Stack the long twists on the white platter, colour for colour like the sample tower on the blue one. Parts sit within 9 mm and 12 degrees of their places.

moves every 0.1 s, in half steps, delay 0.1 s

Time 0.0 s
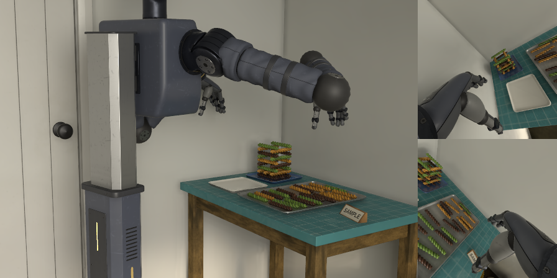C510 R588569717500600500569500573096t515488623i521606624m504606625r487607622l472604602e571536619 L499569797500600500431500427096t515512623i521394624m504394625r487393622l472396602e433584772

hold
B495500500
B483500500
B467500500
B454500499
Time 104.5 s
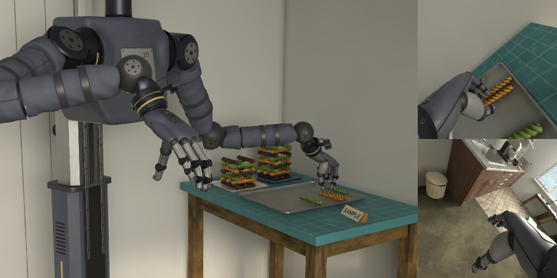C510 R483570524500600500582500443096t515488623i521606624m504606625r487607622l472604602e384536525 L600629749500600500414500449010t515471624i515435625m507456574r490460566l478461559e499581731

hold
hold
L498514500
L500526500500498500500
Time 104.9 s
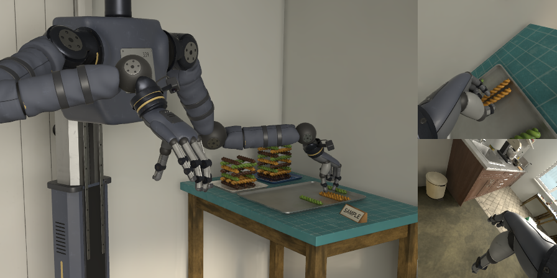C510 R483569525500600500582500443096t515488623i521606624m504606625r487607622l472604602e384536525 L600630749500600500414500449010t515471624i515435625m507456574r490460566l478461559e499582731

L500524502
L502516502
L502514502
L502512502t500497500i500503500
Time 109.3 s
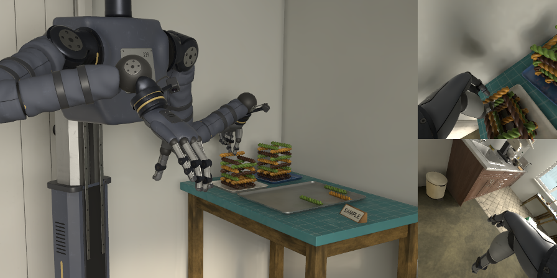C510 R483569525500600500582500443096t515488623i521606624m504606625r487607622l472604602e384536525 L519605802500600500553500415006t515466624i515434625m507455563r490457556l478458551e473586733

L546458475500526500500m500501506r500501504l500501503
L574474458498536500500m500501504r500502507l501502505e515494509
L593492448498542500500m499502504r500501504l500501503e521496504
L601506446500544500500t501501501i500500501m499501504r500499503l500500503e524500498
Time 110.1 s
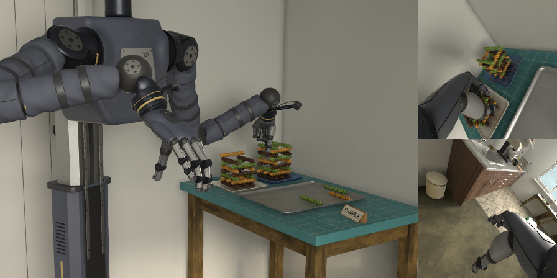C510 R483570525500600500582500443096t515488623i521606624m504606625r487607622l472604602e384536525 L555603781500600500498500400010t515471625i515435626m507458573r490459564l478460558e483585733

L599528446498544500500e534496497
L597530446498544500500m500499501r500501501l500501501e534494497
L597532446500544498500e536492496
L595536448500544498500m500500501
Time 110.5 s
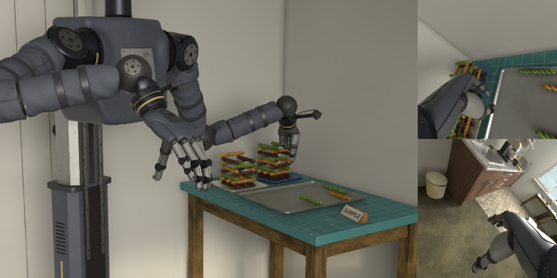C510 R483569525500600500582500443096t515488623i521606624m504606625r487607622l472604602e384536525 L577610769499600500465500406011t515471625i515435626m506456574r490460566l478461559e491583733

L595540448500544498500
L593544448500546498500
L591546451500546498500
L584548455498544498500
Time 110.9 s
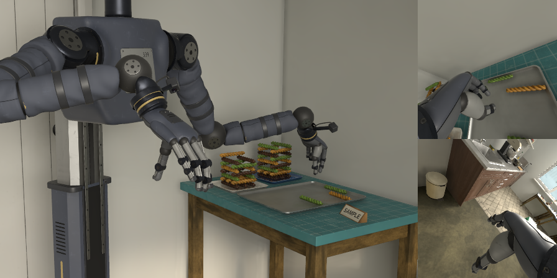C510 R483570525500600500582500443096t515488623i521606624m504606625r487607622l472604602e384536525 L597619758499600501436500423010t515471625i515435626m506457574r490460566l478461560e501580731

L574550460498542498500
L555546470500538498500
L536538480500532498500
L517522490500518498500
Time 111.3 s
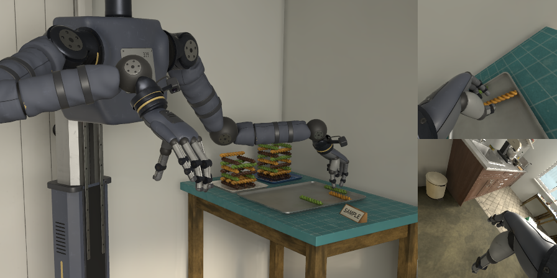C510 R483570525500600500582500443096t515488623i521606624m504606625r487607622l472604602e384536525 L609629751499600500417500444010t515471625i515435626m506457574r490460566l478461560e509577730

L504508498
hold
hold
L500514500500508500500
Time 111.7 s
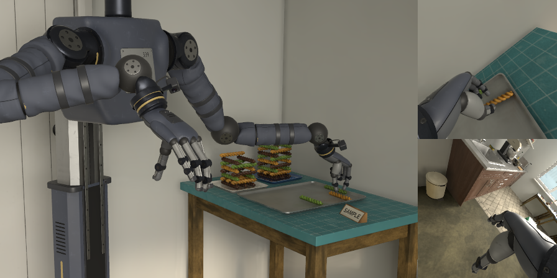C510 R483570525500600500582500443096t515488623i521606624m504606625r487607622l472604602e384536525 L610629750500600500416500446010t515471625i515435626m506457574r490460566l478461560e509577730

L500526500500516500500
L498530500500512500500
L500524500t499494500i500506500
L500514500
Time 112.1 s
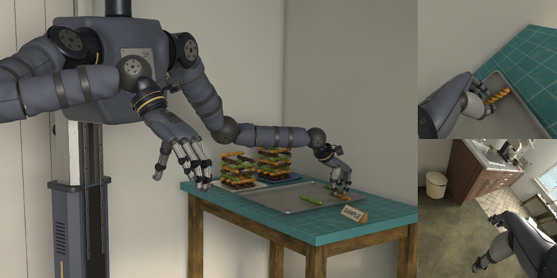C510 R483569525500600500582500443096t515488623i521606624m504606625r487607622l472604602e384536525 L610635750500600500412500453009t515470625i515436626m506457574r490460566l478461560e509577730

L500506500t500493500i501507500
Li501506499
L498502500t501494498i501507498m500500499
L500488500t501490496i501510496m500500497r500500497l501499498
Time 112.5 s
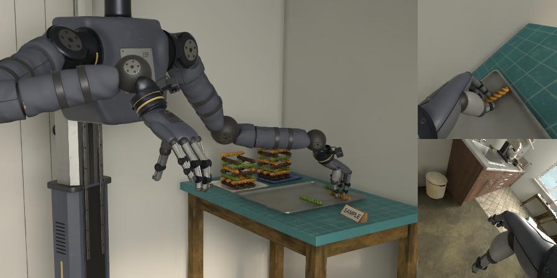C510 R483570524500600500582500443096t515488623i521606624m504606625r487607622l472604602e384536525 L610635750500600500412500453003t515466625i516440626m506457574r490460566l478461560e509577730

L496468500498498500500t501487495i502513495
L473452513500484500500i502512496m500500497r500500497l501499497
L442448526500466500500m500500497r500500497
L417446535500452500500m500500497l501500498
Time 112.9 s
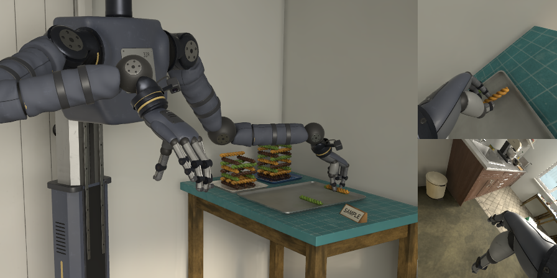C510 R483570525500600500582500443096t515488623i521606624m504606625r487607622l472604602e384536525 L604627753500600500418500442002t515465624i516441626m507456571r490460562l479460556e503579732

L402446542500444500500m500500497r500500497l500500498
L394448547500440500500e440520502
L392450549500440502500m500500497r500499497l500500498
L392454547500440502500
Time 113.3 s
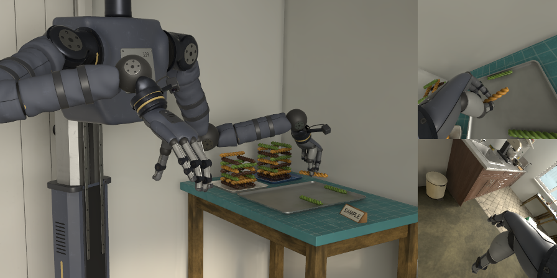C510 R483570525500600500582500443096t515488623i521606624m504606625r487607622l472604602e384536525 L582615763501600500449500414002t515465624i516441626m507456567r490460559l478460554e490584732

L390456547500440502500m500500497r500499498l500499498
L390458547500440502500
L390462549500440502500m500500497r500499498l500499498e470506497
L388466549500440502500e472504501
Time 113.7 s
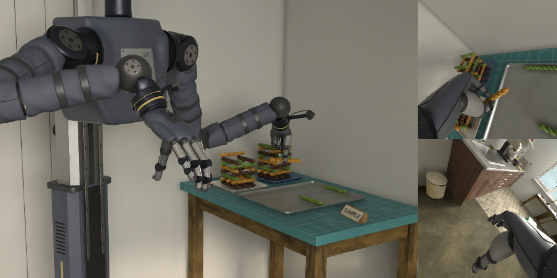C510 R483570524500600500582500443096t515488623i521606624m504606625r487607622l472604602e384536525 L559606773501600500492500400002t515465624i516441626m507456564r490459557l478459552e482586730

L388468549500440502500e476504498
L392476547500440502500m500499499r499498499e484502498
L402486542498440502500e490502497
L423500534498446502500
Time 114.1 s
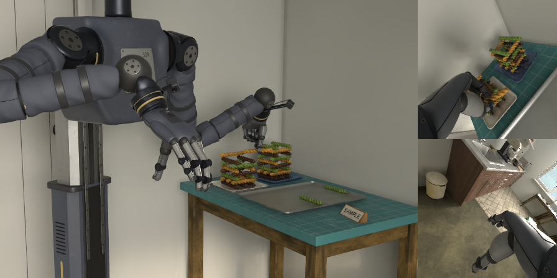C510 R483569525500600500582500443096t515488623i521606624m504606625r487607622l472604602e384536525 L536601784501600500535500406002t515465624i516441626m507455562r490457556l478459551e477587730

L446510524500458502500
L471512513500476502500
hold
hold
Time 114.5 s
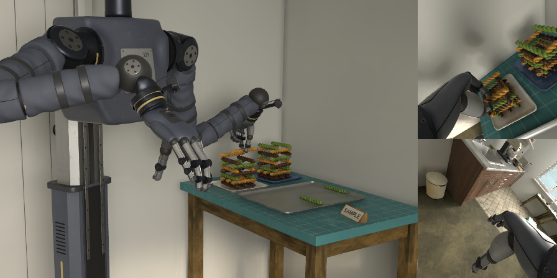C510 R483569525500600500582500443096t515488623i521606624m504606625r487607622l472604602e384536525 L528603787500600500553500415002t515465624i516441626m507455562r489457556l478459551e478587729

hold
L500516500
L500532500500498500500
L500532500
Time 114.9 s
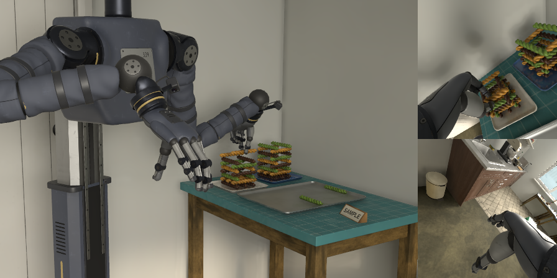C510 R483570525500600500582500443096t515488623i521606624m504606625r487607622l472604602e384536525 L528606787500600500554500416002t515465624i516441626m507455562r489457556l478459551e477588727

L500520500t501492498i501509497
L500512500t500497499i500503499
Lt500501500i500499500
Lt500502500i500498500
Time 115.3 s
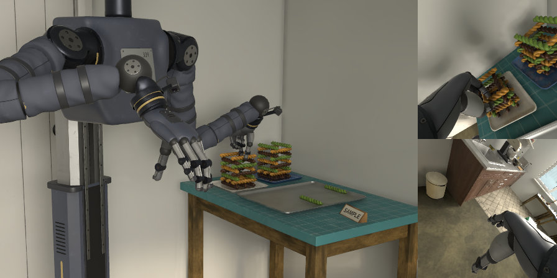C510 R483570525500600500582500443096t515488623i521606624m504606625r487607622l472604602e384536525 L528609787500600500554500416004t515466624i515440626m507455562r489457556l478459551e477589726

L500498500t500503500i500497500
L500482500t500504500i499496500
L504466498500504500500m500501505r500502504l500500503e518500496
L517460484500518500500i500498500m500501504r500501503l500501503e526506479
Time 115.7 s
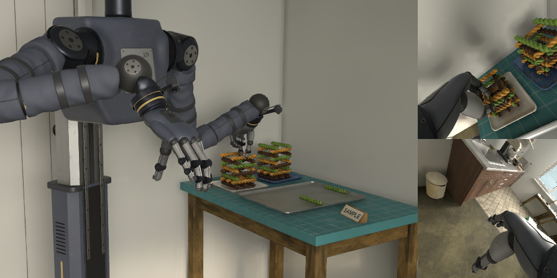C510 R483569525500600500582500443096t515488623i521606624m504606625r487607622l472604602e384536525 L529605787500600500553500415010t514470625i515435626m507455563r489457557l478459552e478589726

L535464466500532500500m500501507r500502507l501502506e529512465
L555486448502544500500r500501504e527516447
L572510434500554500500r500500504l500500503e513514448
L577526430500558500500m499500502r500500502l500500502e494510464
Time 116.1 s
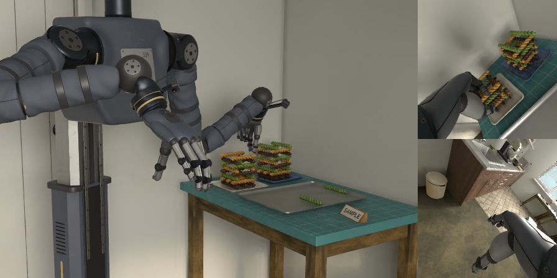C510 R483570524500600500582500443096t515488623i521606624m504606625r487607622l472604602e384536525 L540602776500600500524500403010t514471625i515434626m507457570r490459563l478461557e483591717

L576534432500556500500m499500502r500500502e480508484
L574540434500556500500m500500502l501500501e476504500
L572544434500558500500m500500502r500500501l501500501e478502504
L572546434500558498500m500500502r500501501e484500502
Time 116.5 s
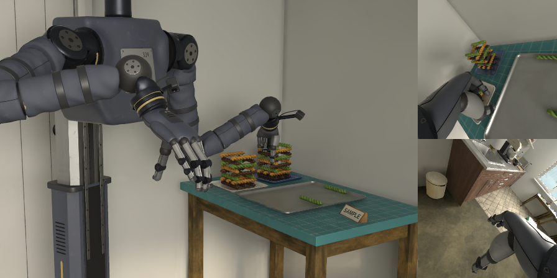C510 R483570525500600500582500443096t515488623i521606624m504606625r487607622l472604602e384536525 L556610762499600501481501402010t514471625i515434626m506457572r490459565l478461559e479592715

L572548434498556498500m500500502e490500503
L570550435498556498500r500501501
L570550437500558498500
L566548441500558500500
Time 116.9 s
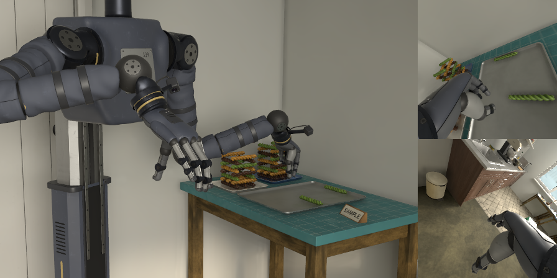C510 R483570525500600500582500443096t515488623i521606624m504606625r487607622l472604602e384536525 L571620747500600501442500419010t514471625i515434626m506457574r490460566l479461559e479592716

L559546448498556500500
L546538461498550498500
L531530473500540498500
L517518486500524498500
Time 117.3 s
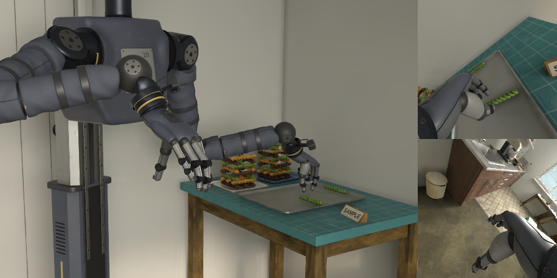C510 R483570525500600500582500443096t515488623i521606624m504606625r487607622l472604602e384536525 L582629738500600501416500445010t514471625i515434626m506457574r490460566l479461559e481590721

hold
L500500500
hold
L498502500
L498514500
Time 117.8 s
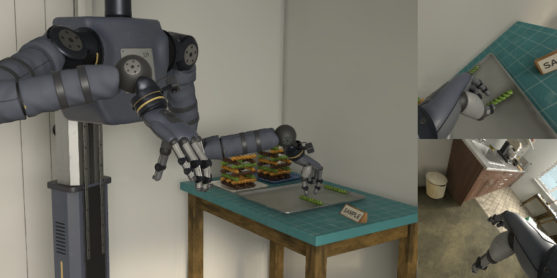C510 R483570524500600500582500443096t515488623i521606624m504606625r487607622l472604602e384536525 L582629737500600500414501448010t514471625i515434626m506457574r490460566l479461559e481590722

L500526500
L500528500
L500524500t500495500i500506500
L500516500i500507500
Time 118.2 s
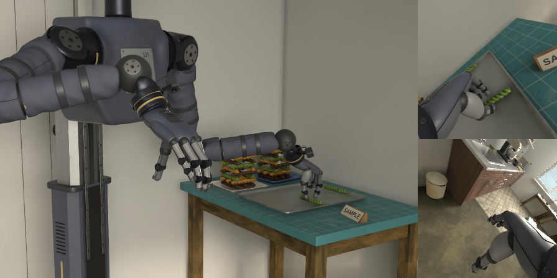C510 R483570525500600500582500443096t515488623i521606624m504606625r487607622l472604602e384536525 L582634737500600500414501448010t514471625i515435626m506457574r490460566l479461559e480591721

Lt501495500i501507500
Lt501495500i501508500
L498500500498500502500t501497499i501506498
L498486498t501493497i502509496m500500498r500499498l500500499
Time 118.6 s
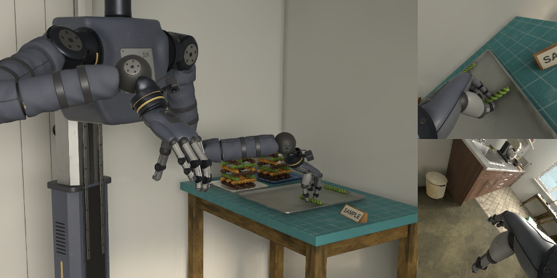C510 R483569524500600500582500443096t515488623i521606624m504606625r487607622l472604602e384536525 L582635737501600500414501448003t515467625i516440627m506457574r490460566l479461559e480591720

L496468502t501488496i502512495m500500497r500500497l501500497
L484452522t501487496m500500497
L466444542m500500497r500500497l501499497
L450438559500498500500m500500497r500500497e458482546
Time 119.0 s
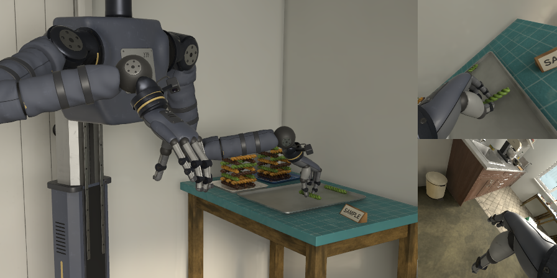C510 R483570524500600500582500443096t515488623i521606624m504606625r487607622l472604602e384536525 L580628740500600500414500448002t515466624i516442626m506457571r490460563l479461557e478589724

L441436572m500500497l500500498
L436436579m500500497r500500497l500500498
L434438581
L432442581m500500497r500499497l500499498
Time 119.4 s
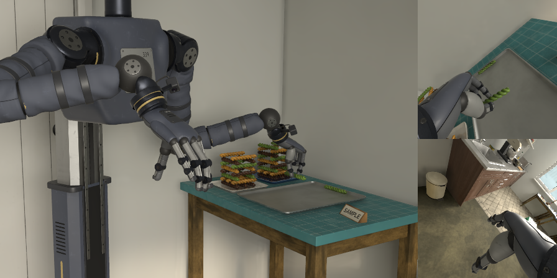C510 R483569525500600500582500443096t515488623i521606624m504606625r487607622l472604602e384536525 L567614756500600500415500448002t515466624i516442626m507456567r490460560l479460554e467584735

L432446581
L430450581500498500500m500500497r500499498l500499498
L430452583
L430456585
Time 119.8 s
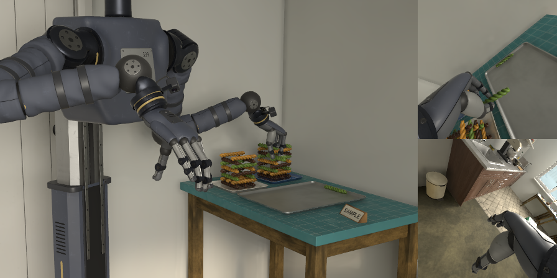C510 R483570525500600500582500443096t515488623i521606624m504606625r487607622l472604602e384536525 L552603774500600500415500447002t515466624i516442626m507456564r490459557l478459552e456578742

L428464588m500499499r500499499
L430476583
L435488577
L452508557500498500500
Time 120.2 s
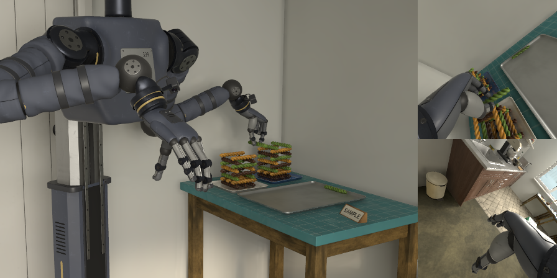C510 R483569525500600500582500443096t515488623i521606624m504606625r487607622l472604602e384536525 L537596792500600500415500447003t515466624i516442626m507455563r490458556l478459551e447571747

L468522537
L484518518
L497506506
hold
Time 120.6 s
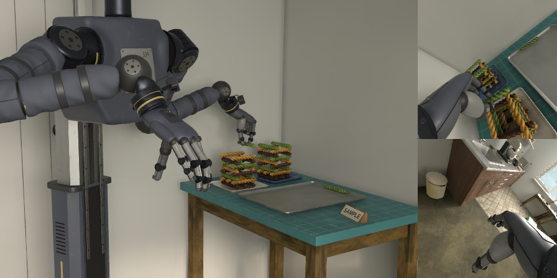C510 R483569525500600500582500443096t515488623i521606624m504606625r487607622l472604602e384536525 L531599799501600499416500446003t515466624i516442626m507455563r490458556l478459551e445571746

hold
L500518498
L500536498502500502500
L500534500
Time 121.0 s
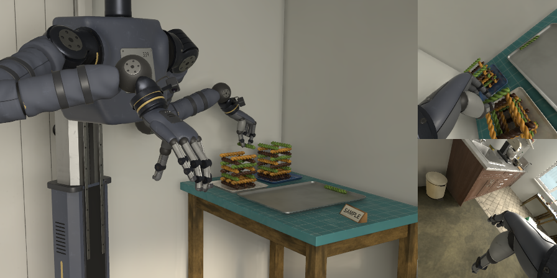C510 R483570525500600500582500443096t515488623i521606624m504606625r487607622l472604602e384536525 L531602799500600500416500446003t515466624i516442626m507455563r490458556l478459551e445572745

L500522500500500500500t501491497i501508497r500499500
L500510500t500497499i500503499
L500504500t500501500i500499500r500501500
Lt500502500i500498500r500501500
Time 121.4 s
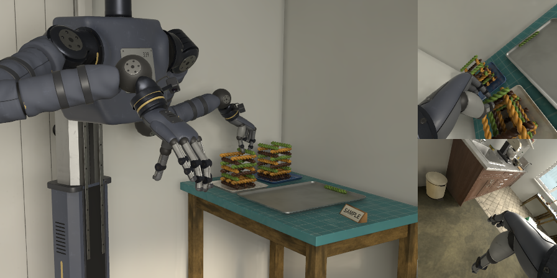C510 R483569525500600500582500443096t515488623i521606624m504606625r487607622l472604602e384536525 L531605799500600500416500446004t515467624i516440626m507455563r490458556l478459551e445573744

L500498500t500503500i500497500
L500482500t500504500i499496500
L506466499i499496500m500500501
L527456493m500502504r500502503l500501504
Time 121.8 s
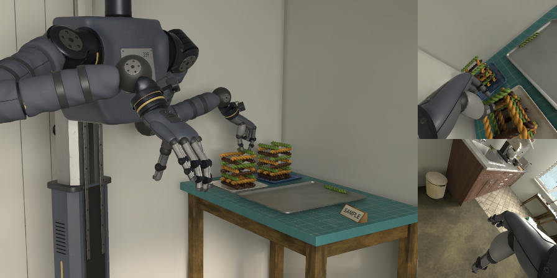C510 R483569525500600500582500443096t515488623i521606624m504606625r487607622l472604602e384536525 L532602799500600500416500446010t514471624i515436626m507455563r490459556l478459551e446572745

L555460482m500501507r500501506l500501503
L586480473m500499505l501502506
L607504467500502500500t501495500i501506500m499499507r500500507l501501506
L617522464
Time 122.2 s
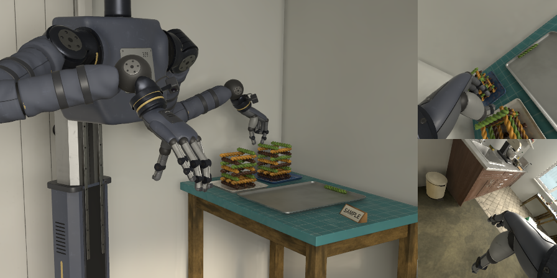C510 R483570525500600500582500443096t515488623i521606624m504606625r487607622l472604602e384536525 L548597794500600500415500447010t515471624i515436626m507456570r490460563l479461558e458572750

L615530466i501507500l500500502
L611536467t500496500i501507500
L611540465t500496500i501506500
L609544465t500496500i501507499
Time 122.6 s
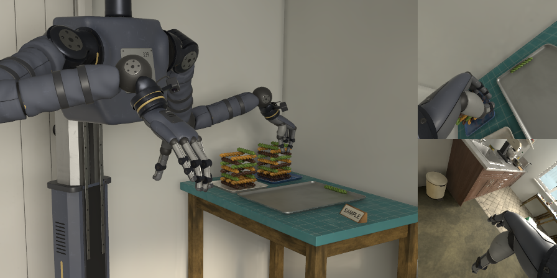C510 R483569525500600500582500443096t515488623i521606624m504606625r487607622l472604602e384536525 L573605786500600500415500447000t515465624i516445626m506456574r490460566l479461560e478573750

L607548467500502500500t500496500
L605556467t500496500
L603560467t500496500
L594562470t500495500
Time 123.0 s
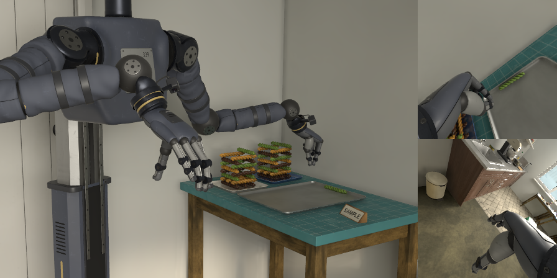C510 R483569525500600500582500443096t515488623i521606624m504606625r487607622l472604602e384536525 L596617779499600500415499448000t515461625i517448625m506456574r490460566l479461560e498572745

L580560474t500496499i500504499r500500499
L558556480t500495498i500506498m500500498r500500498l500500498
L539546486i501506498m500500497r500500497
L517528492r500500497l501500497
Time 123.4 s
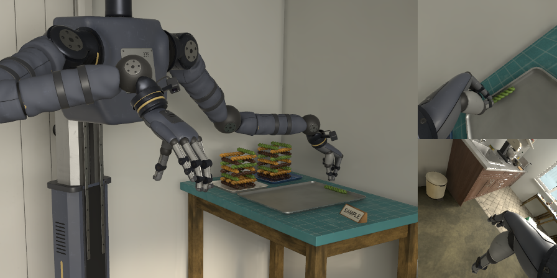C510 R483570525500600500582500443096t515488623i521606624m504606625r487607622l472604602e384536525 L609628775499600500415499448000t515460624i517449625m506456572r490460564l478461558e513569738

L504510498m500500497
Lr500499498l500499498
Lm501500498
L500502500r499499498l500499499
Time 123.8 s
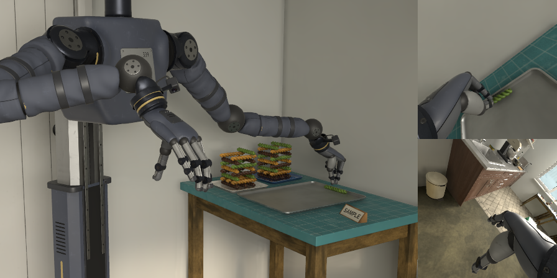C510 R483569525500600500582500443096t515488623i521606624m504606625r487607622l472604602e384536525 L610630774499600500415499448000t515460624i517449625m506456569r491459562l479460556e514569738

L504510502500502498500m500500499
L504516502
L502514500500502500500i501504499
L498510496t501496499
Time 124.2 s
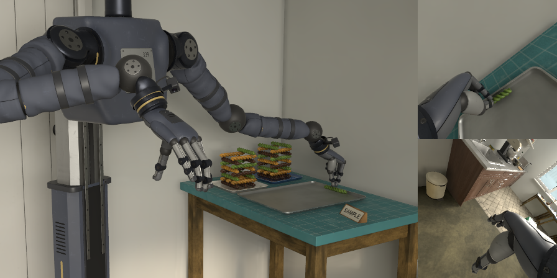C510 R483570525500600500582500443096t515488623i521606624m504606625r487607622l472604602e384536525 L611632774500600500414500449000t515460624i517449626m506456568r490459561l479459555e515568737

L485506491
L472504485t500496498
L468502481t500496498
L470502483
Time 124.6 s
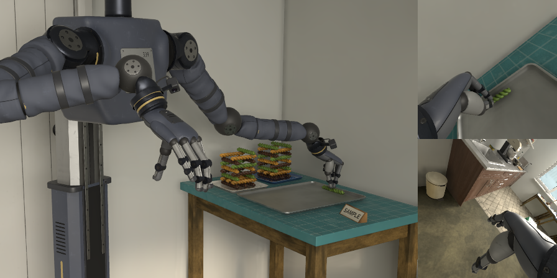C510 R483570525500600500582500443096t515488623i521606624m504606625r487607622l472604602e384536525 L606632772500600500414500449000t515460624i518449626m506456568r490459561l479459555e509572738

L483496490t500500499i500499500m500500501r500500501l500501501
L496488498t500507500i499490501m500501504r500501503l501501503
L511484507t500511500i498483501m500500505r501502503l501502503
L522486514i498487500m500500505r500501503
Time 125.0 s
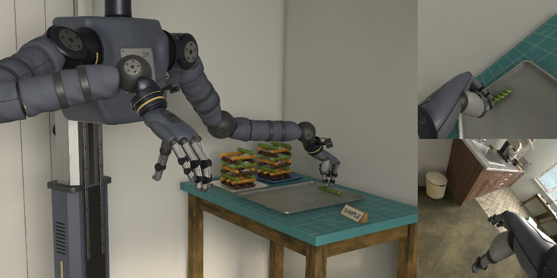C510 R483570525500600500582500443096t515488623i521606624m504606625r487607622l472604602e384536525 L605631771500600500414500449003t515466624i517441626m506457572r490460563l479461558e507573738

L517492510m500500502r500500502l500500502
Lm500500501
Lr500499501
hold
